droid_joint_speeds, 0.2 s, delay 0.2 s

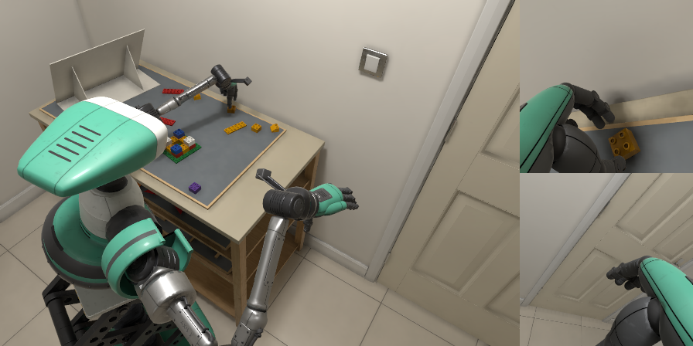R joints 136 92 -83 122 -96 79 -149, 469 -356 330, 27 0 -96, 96 1 27, 96, tips 15 -12 123, 21 106 124, 4 106 125, -13 107 122, -28 104 102. L joints 77 36 -37 51 23 -78 46, 709 464 59, -1 0 -100, -69 -72 1, 42, tips 15 -18 124, 24 -75 125, 7 -75 125, -10 -40 66, -22 -39 59. Torso joints 173. Base. Camera 0 -722 1071, 41 55 -73, 82 -58 2

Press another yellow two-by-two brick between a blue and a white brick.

[0.00, 0.00, 0.00, 0.00, 0.00, 0.00, 0.00, 0.00, 0.000, 0.000, 0.000, 0.000, 0.000, 0.000, 0.000, 0.000, 0.000, 0.000, 0.000, 0.000, 0.000, 0.000, 0.000, -0.03, -0.02, 0.00, -0.05, -0.01, 0.06, 0.01, 0.68, 0.000, -0.005, 0.000, 0.000, 0.014, 0.000, 0.000, 0.010, 0.000, 0.000, 0.000, 0.000, 0.000, 0.000, 0.000, 0.000, 0.000, 0.000, 0.00]
